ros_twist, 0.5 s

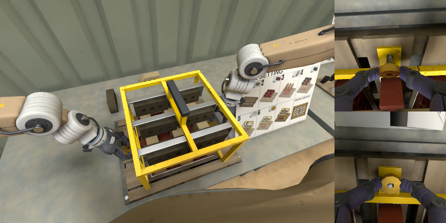R 340 -325 76, 0 7 -100, -100 0 0, 21, tips 0 -18 145, 0 19 145. L 338 48 83, 0 -42 -91, 100 0 0, 20, tips 0 18 145, 0 -19 145. Base. Camera 86 -24 611, 57 -19 -80, -31 -95 0

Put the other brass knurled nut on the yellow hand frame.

right_twist: {linear: {x: 0.001, y: -0.001, z: 0.002}, angular: {x: 0.00, y: 0.00, z: 0.00}}
right_gripper: {position: 0.006}
right_thumb: {thumb_x: 0.000, thumb_y: 0.000, thumb_z: 0.000}
right_index: {index_x: 0.000, index_y: 0.000, index_z: 0.000}
left_twist: {linear: {x: 0.002, y: 0.000, z: 0.005}, angular: {x: 0.00, y: 0.00, z: 0.00}}
left_gripper: {position: 0.006}
left_thumb: {thumb_x: 0.000, thumb_y: 0.000, thumb_z: 0.000}
left_index: {index_x: 0.000, index_y: 0.000, index_z: 0.000}
cmd_vel: {linear: {x: 0.000, y: 0.000}, angular: {z: 0.000}}
